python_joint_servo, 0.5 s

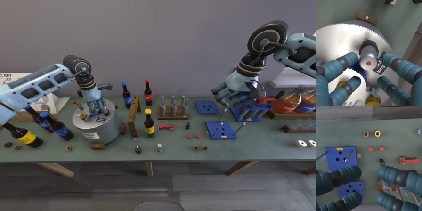R joints 118 61 -98 107 -72 101 139, 436 -260 1072, 0 0 -100, 2 100 0, 16, tips 18 -16 109, 19 17 109, -19 16 109, -19 -16 109. L joints 91 55 -85 91 -90 95 -125, 516 287 964, 0 0 -100, -95 -32 0, 30, tips 18 23 131, 19 -23 131, -19 -19 131, -19 19 130. Torso joints 667. Base. Head 0 45. Camera 135 0 1369, 70 0 -71, 0 -100 0
right.servo_j([2.054, 1.058, -1.713, 1.872, -1.259, 1.763, 2.423])
right.gripper.move(0.016)
right.move_thumb(0.018, -0.016, 0.109)
right.move_index(0.019, 0.017, 0.109)
right.move_middle(-0.019, 0.016, 0.109)
right.move_ring(-0.019, -0.016, 0.109)
left.servo_j([1.580, 0.952, -1.491, 1.585, -1.568, 1.657, -2.182])
left.gripper.move(0.030)
left.move_thumb(0.018, 0.023, 0.131)
left.move_index(0.019, -0.023, 0.131)
left.move_middle(-0.019, -0.019, 0.131)
left.move_ring(-0.019, 0.019, 0.130)
torso.move(0.667)
base.move(0.000, 0.000, 0.000)
head.move(-0.001, 0.786)

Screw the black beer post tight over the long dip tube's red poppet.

right.servo_j([2.053, 1.058, -1.714, 1.872, -1.260, 1.762, 2.423])
right.gripper.move(0.017)
right.move_ring(-0.019, -0.016, 0.108)
left.servo_j([1.591, 0.952, -1.506, 1.654, -1.554, 1.654, -0.819])
left.gripper.move(0.029)
left.move_index(0.019, -0.022, 0.131)
left.move_middle(-0.019, -0.022, 0.131)
left.move_ring(-0.019, 0.022, 0.131)
